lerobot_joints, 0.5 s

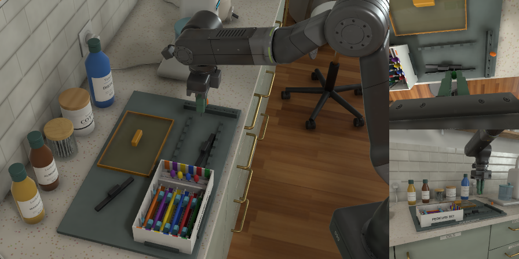R joints 36 36 71 0 72 -10, 459 -377 137, 0 -1 -100, -45 -89 1, 10. Torso joints 441. Base. Camera 664 570 1007, -14 -70 -70, -98 19 0
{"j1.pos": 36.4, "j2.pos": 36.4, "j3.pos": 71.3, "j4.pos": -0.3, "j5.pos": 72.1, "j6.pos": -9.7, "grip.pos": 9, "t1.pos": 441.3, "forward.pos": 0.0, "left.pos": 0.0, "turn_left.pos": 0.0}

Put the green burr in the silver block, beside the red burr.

{"j1.pos": 23.8, "j2.pos": 29.8, "j3.pos": 83.5, "j4.pos": -0.1, "j5.pos": 66.7, "j6.pos": 2.8, "grip.pos": 0, "t1.pos": 441.3, "forward.pos": 0.0, "left.pos": 0.0, "turn_left.pos": 0.0}
